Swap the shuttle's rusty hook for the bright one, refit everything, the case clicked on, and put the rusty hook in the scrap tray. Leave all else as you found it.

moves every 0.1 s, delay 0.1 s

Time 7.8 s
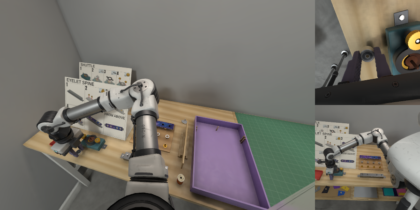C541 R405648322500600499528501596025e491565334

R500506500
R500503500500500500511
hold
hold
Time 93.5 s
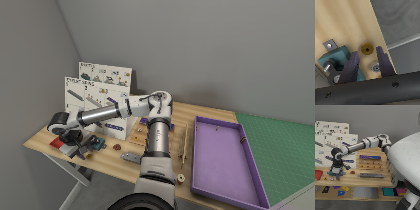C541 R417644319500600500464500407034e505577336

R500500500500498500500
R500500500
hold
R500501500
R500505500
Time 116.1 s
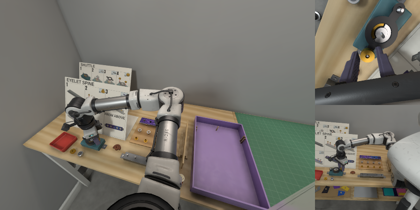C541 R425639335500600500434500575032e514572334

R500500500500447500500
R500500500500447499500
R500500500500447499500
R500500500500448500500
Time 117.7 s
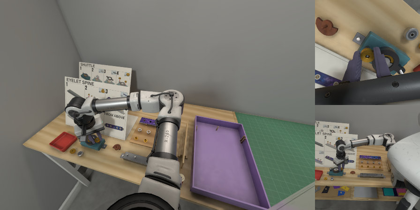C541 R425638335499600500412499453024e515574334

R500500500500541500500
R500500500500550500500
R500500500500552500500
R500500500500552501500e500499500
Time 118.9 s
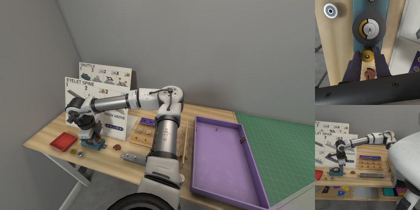C541 R425639335500600500517501599024e514569333

R500500500500552501500
R500500500500553501500e500496499
R500500500500553500500
R500500500500552500500
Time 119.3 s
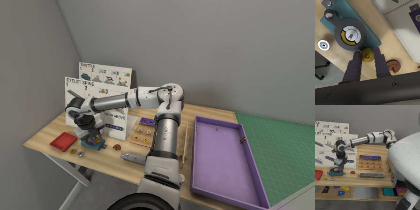C541 R425639335500600500582500558024e514566333

R500500500500552500500
R500500500500552501500
R500500500500551501500
R500500500500542501500e500496499
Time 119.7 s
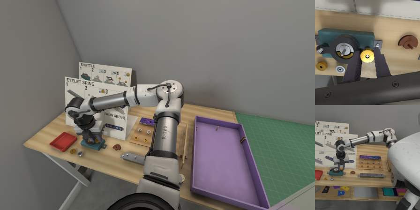C541 R425639335500600500599500485024e513563333

R500500500500530500500
R500500501500517500500
hold
hold
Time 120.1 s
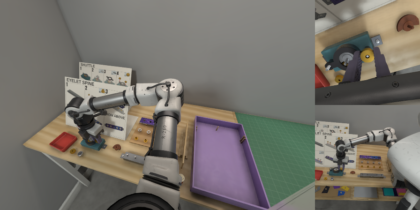C541 R425639335500600500591500458023e513562332

R500500500500501500511
hold
hold
hold
hold
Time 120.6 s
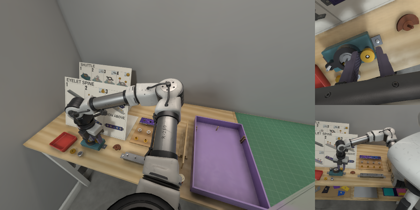C541 R425639335500600500590500457034e513562332

hold
R500491500500485500500
R499484500500469500500
R496483499500455500500
R491487497500446500500
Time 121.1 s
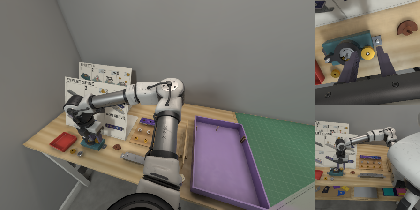C541 R425635335500600500599500486034e513561332

R484491495500442499500
R478493493500442499500
R473496492500441500500
R472499492500441500500e474513505
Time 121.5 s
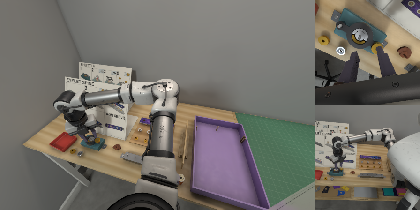C541 R417631333500600500575500566034e505564334

R472502492501441500500e471513504
R472504492501441500500e472513503
R472507492500441500500e473513502
R473510493500441500500
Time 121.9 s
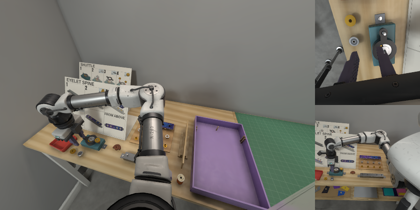C541 R405632330500600500497500600034e493570335

R476513493500441500500
R478516494500442500500
R483518495501442500500
R489519497501443500500
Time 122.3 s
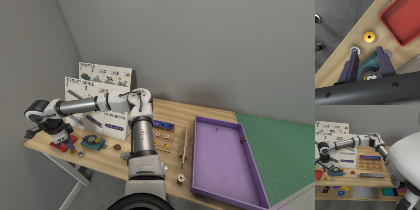C541 R395638327500600499421500562034e483576335

R495516499500450500500
R498511500500462500500
R500505500500479500500
R500501500500492500500
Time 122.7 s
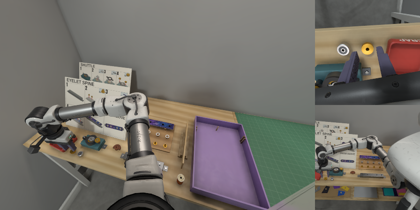C541 R393644326500600500400500501034e482579335

R500500500
hold
R500501500
R501506500
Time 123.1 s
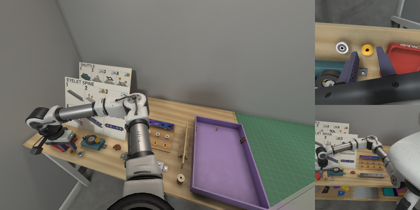C541 R393644326499600500400499498034e482579335

R501511500
R500514500
R500513500
R500509500
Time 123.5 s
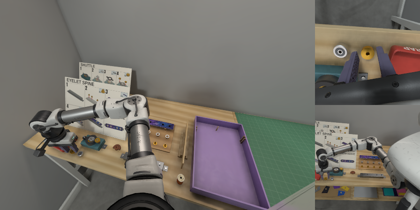C541 R393650326499600500400499498034e482581335

R500504500
hold
R500500500501500500466
hold
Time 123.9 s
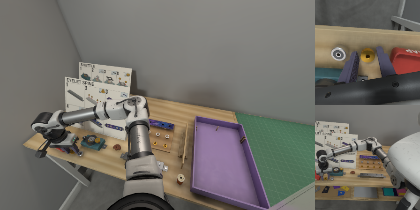C541 R393651326499600500400499498034e482582335

hold
hold
hold
hold
R500490500
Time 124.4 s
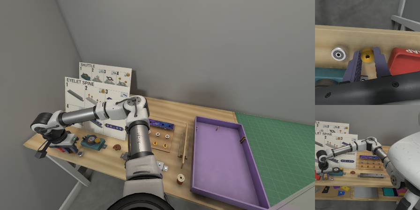C541 R393651326500600500400500498024e482581335

R501479501500497500500
R504469504500479499500
R508463510500459499500
R516467521499449499500e517489501
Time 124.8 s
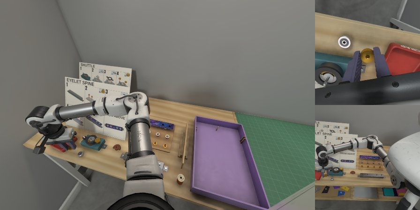C541 R395639328500600500405500467024e484575335

R524476530500448499500e524495502
R524492530500448499500
R518503523500451499500
R510508513500469499500
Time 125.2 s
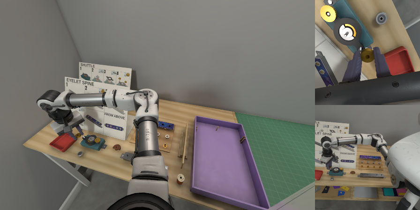C541 R404633340500600500454500411024e493575336

R503505505
R500502500500498500500
hold
hold
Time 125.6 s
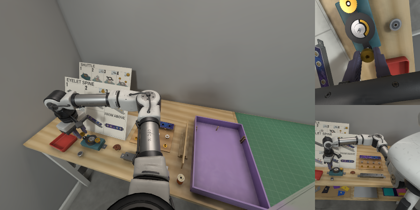C541 R405635341500600500463500407024e494576336

hold
R500502500
R500504500
R500506500
R500506500
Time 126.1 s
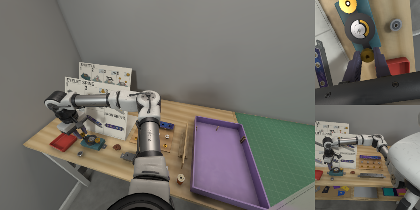C541 R405636341500600500463500407024e494577336

R500506500
R500506500
R500504500
hold
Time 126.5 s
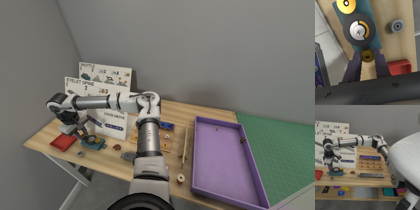C541 R405638341500600499463500407024e494578336

hold
R500501500501523500500
R500501500501546501500
R500501500500555501500
